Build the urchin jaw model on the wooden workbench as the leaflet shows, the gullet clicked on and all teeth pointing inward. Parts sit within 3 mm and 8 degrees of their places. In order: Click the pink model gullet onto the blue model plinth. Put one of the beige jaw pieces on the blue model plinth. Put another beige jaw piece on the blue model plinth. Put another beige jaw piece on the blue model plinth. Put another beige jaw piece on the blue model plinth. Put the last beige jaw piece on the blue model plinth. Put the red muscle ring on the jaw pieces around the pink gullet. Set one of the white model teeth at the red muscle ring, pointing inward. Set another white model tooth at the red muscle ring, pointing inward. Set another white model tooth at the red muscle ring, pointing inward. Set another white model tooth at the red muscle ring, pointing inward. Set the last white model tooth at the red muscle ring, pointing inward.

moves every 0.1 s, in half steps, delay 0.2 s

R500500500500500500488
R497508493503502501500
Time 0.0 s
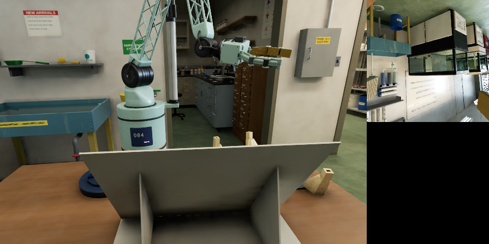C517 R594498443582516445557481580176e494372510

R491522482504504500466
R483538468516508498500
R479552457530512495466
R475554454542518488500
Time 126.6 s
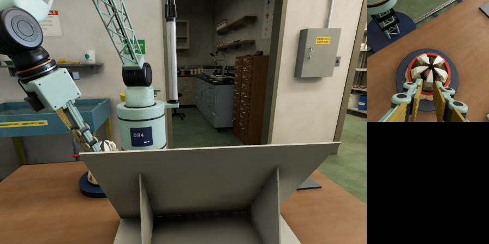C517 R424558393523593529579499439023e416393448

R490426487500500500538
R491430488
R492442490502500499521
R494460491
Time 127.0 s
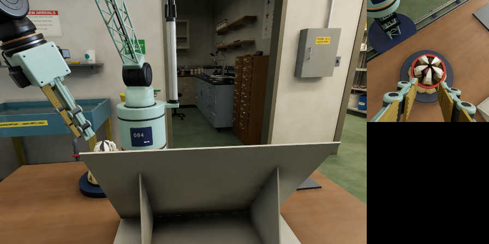C517 R421543390523593528579499439049e416387454

R498478494
R500492500
hold
hold
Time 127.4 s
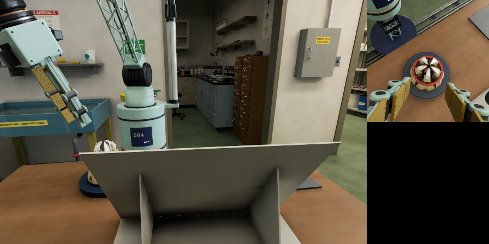C517 R420534388523593528579499439070e416384458

hold
hold
hold
hold
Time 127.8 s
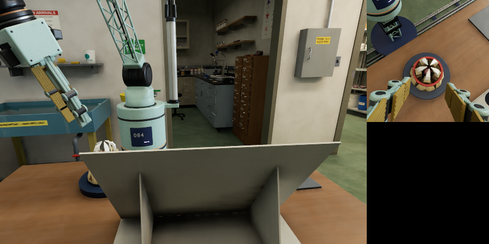C517 R420533388523593528579499439070e416385458

hold
hold
hold
hold
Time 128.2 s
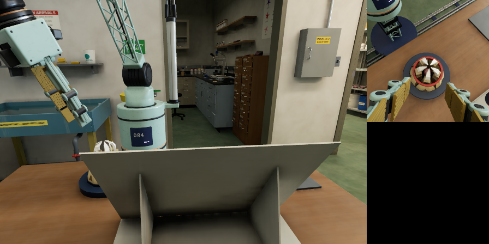C517 R420533388523593528579499439070e416385458

hold
hold
hold
hold
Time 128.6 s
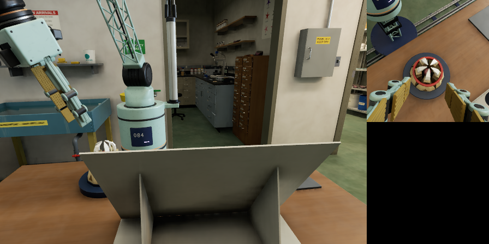C517 R420533388523593528579499439070e416385458

done
